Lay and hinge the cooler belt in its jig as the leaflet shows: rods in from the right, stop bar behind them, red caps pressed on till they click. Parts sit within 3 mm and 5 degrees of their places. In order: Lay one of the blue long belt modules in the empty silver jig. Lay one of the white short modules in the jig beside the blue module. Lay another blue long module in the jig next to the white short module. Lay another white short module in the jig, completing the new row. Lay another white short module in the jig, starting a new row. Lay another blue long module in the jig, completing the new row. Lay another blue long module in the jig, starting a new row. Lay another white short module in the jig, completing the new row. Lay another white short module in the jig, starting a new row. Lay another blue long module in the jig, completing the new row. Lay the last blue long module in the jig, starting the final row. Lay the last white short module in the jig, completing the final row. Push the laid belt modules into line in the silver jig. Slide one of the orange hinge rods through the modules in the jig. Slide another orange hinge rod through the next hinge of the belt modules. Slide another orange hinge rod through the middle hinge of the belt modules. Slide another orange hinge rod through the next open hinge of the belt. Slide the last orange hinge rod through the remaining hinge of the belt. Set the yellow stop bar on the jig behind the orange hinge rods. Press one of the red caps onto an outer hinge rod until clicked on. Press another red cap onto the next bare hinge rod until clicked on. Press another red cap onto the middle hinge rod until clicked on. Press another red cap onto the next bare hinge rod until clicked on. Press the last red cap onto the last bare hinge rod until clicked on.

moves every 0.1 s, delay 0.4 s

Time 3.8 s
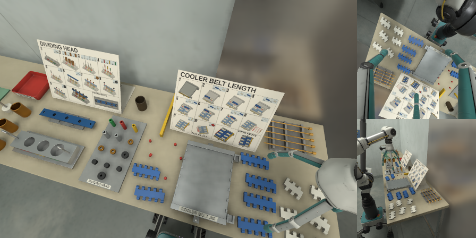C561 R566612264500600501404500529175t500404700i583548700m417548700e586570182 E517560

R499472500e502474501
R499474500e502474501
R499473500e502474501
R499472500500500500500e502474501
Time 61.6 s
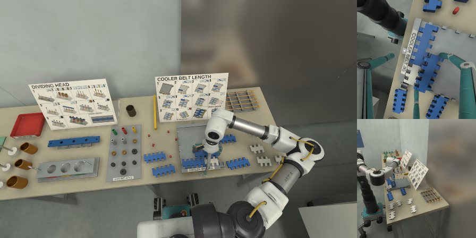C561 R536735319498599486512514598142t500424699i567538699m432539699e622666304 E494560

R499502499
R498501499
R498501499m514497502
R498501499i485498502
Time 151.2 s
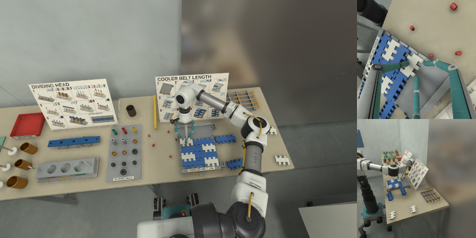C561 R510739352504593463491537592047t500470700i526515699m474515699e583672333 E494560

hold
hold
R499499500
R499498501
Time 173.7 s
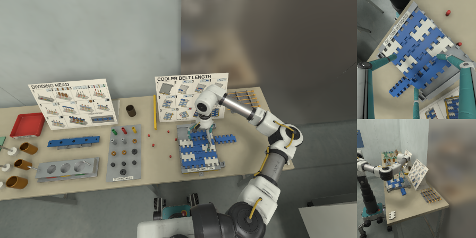C561 R529728349506598481468520593128t500431700i561534699m438535699e601665324 E494560

hold
R498501500500500500500i487498502
R499499499m514498502
Rm514498501
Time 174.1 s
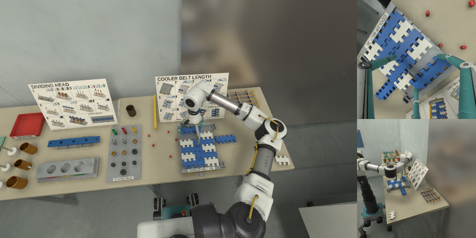C561 R520733355506598482469519593128t500431700i561535699m439535699e595668328 E494560

Ri486498501
Rm514498501
Ri485498501
R499499499501500500500m515498501
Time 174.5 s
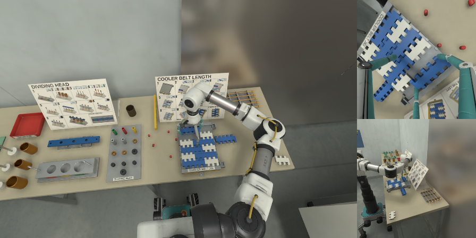C561 R520734355506598482469519593128t500431700i561535700m439535700e595668328 E494560

R499500498503500501500
R499500497504500501500i484497500
R499501497504500501500m515498500
hold
R499502499m516498500
R499503499
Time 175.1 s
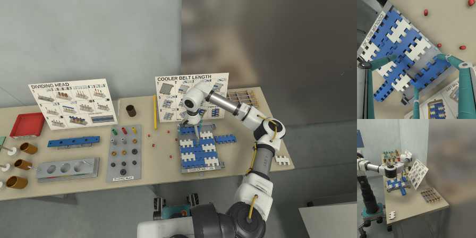C561 R520734355505598483469517594128t500431700i561535700m439535700e596668327 E494560

R500504499m517497501
R501503499
R501503499i484497501
R500503499m517497501
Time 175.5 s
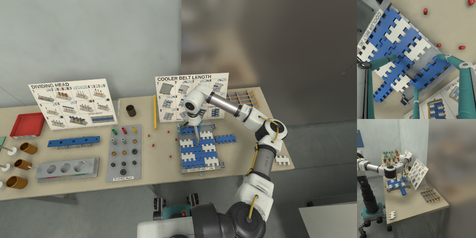C561 R520735355504599486469515594127t500431700i561535699m439535699e596668327 E494560

R499504499
R499505499i483497501m518496501
R499505499i483498501
R499505498t500496500i487500501m515498502
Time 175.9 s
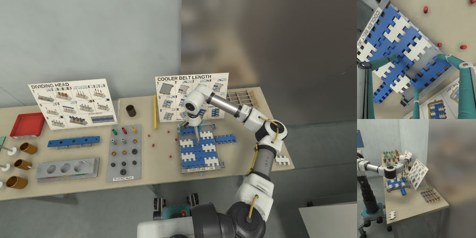C561 R520737355504599486469515594127t500431700i561535699m439535699e597669326 E494560

Rt500494500i489501501m512500502
R499500497t500497500i488501501m513499502
Rt500495499i492502501m509501501
Ri494502501m508501501
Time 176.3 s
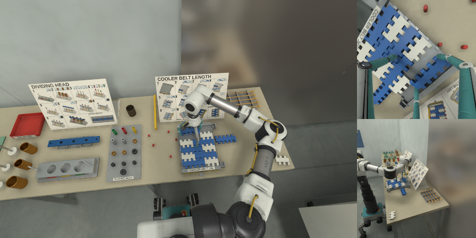C561 R520739355504599486469514594127t500430700i561535700m439535699e596670326 E494560

Ri495502501m507501501
Ri495500501m505501501
Ri496500501m504501501
Ri497499501m503501501
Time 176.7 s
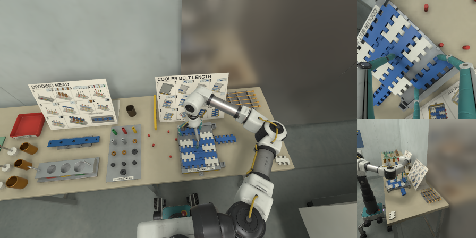C561 R520739355504599486469514594134t500424699i561538700m439537700e597670326 E494560

Ri498499501m502501501
Ri499499500m501501500
Rm501500500
Ri500499500m500500499
Ri501499500m499500499
Ri502499500m498500499
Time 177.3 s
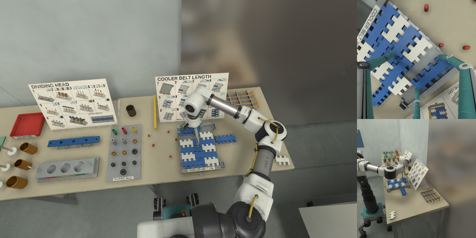C561 R520739355504599486469514594138t500422699i563539700m438539701e597670326 E494560

Ri502500500m497500500
Ri503500500m497500500
R499496499m497500500
R499493499i502500499
R499489499
R499489499
R498489503500502500500t500507501i496498500m504497500
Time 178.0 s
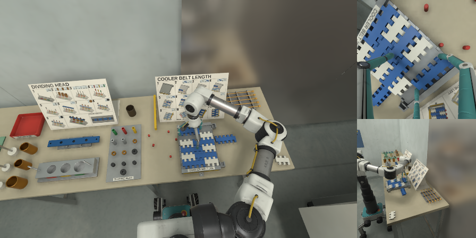C561 R520739355504599486469515594141t500422699i566538700m434539700e597670326 E494560

R495491510499505500500t500513501i491495500m509495500
R491492518498509500500t500513500i489494500m510494500
R488495524497512499500t500511500i489494500m510494500
R486498527497513499500t500501500i497499500m502499500
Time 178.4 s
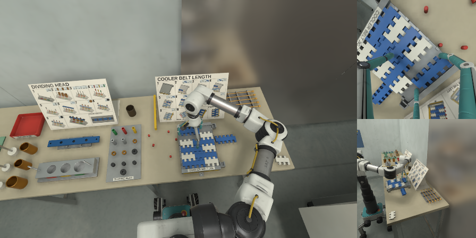C561 R520736355504599486469514594142t500422699i567538699m433539700e597669327 E494560

R487500527498513499500t500506500i491495500m508495500
R489503522498510499500t500503500i497498500m503498500
R493508514499507500500m504498500
R496511505
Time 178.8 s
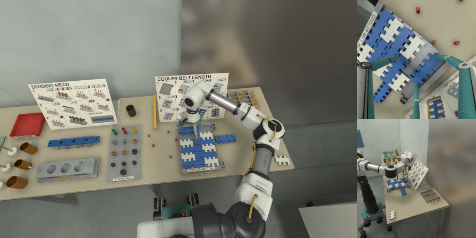C561 R517734361503599483479517596113t500438700i554531699m445532700e591668330 E494560

R498511500
R499507498
hold
R499504498
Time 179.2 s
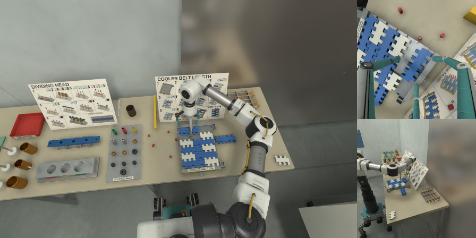C561 R514736368502598480490520597105t500441700i551529699m449529700e586669332 E494560

hold
hold
hold
R500503496
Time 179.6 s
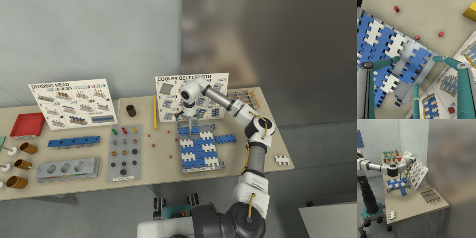C561 R514738368502598481491519598105t500441700i550529699m449529699e586670332 E494560

R500503494m501501501
R500503492i501501501m501501501
R500503490499499500500
R500503489
R501504489499499500500
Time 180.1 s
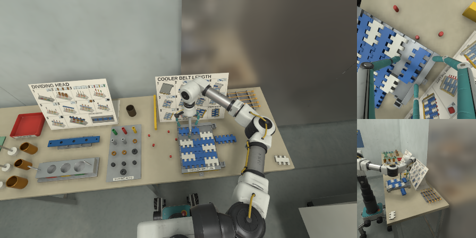C561 R514738368502598482491518598105t500441700i551529699m449529699e587670332 E494560

R501504489m502497501
R501504489i500498501
R501504489i499497500m502496500
R501504489498499500500
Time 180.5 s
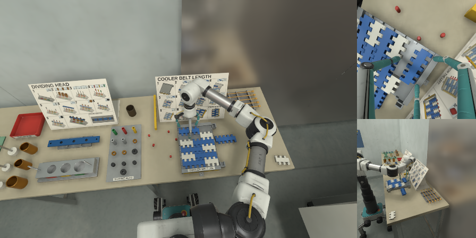C561 R514738366502598482490518598107t500441700i551531700m449532699e588670331 E494560

R500502491m501497500
R500498493m499500500
R499498494500501500500i500501500m499501500
R499499495
